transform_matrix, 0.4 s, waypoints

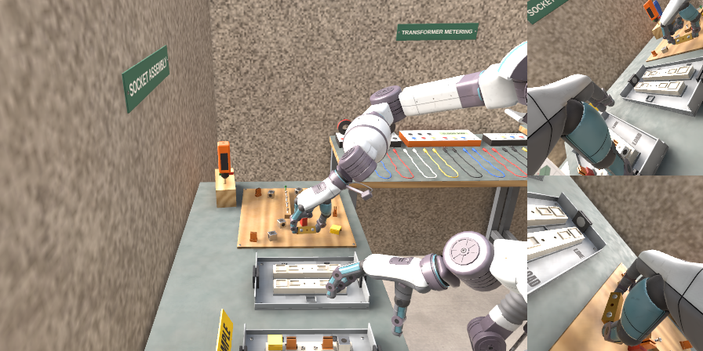R 679 -80 901, 18 -16 -97, 94 31 12, 32, tips 20 21 153, 22 92 155, 9 55 80. L 557 345 972, 32 -4 -95, -84 45 -30, 119, tips 21 14 152, 30 -130 154, 6 -130 154. Base. Camera 698 1068 1592, 9 -91 -41, -100 -9 -1
right matrix: -0.286 0.942 0.177 0.679 0.936 0.314 -0.158 -0.080 -0.205 0.121 -0.971 0.901; gripper: 0.032; thumb: 0.020 0.021 0.153; index: 0.022 0.092 0.155; middle: 0.009 0.055 0.080
left matrix: -0.437 -0.842 0.316 0.557 -0.893 0.449 -0.037 0.345 -0.111 -0.299 -0.948 0.972; gripper: 0.119; thumb: 0.021 0.014 0.152; index: 0.030 -0.130 0.154; middle: 0.006 -0.130 0.154
base: 0.000 0.000 0.000

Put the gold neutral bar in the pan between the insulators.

right matrix: -0.215 0.972 0.100 0.679 0.972 0.202 0.123 -0.080 0.100 0.123 -0.987 0.907; gripper: 0.018; thumb: 0.020 0.034 0.151; index: 0.023 0.080 0.153; middle: 0.009 0.056 0.078
left matrix: -0.437 -0.843 0.315 0.557 -0.893 0.449 -0.036 0.345 -0.111 -0.297 -0.949 0.971
base: 0.001 -0.001 -0.001
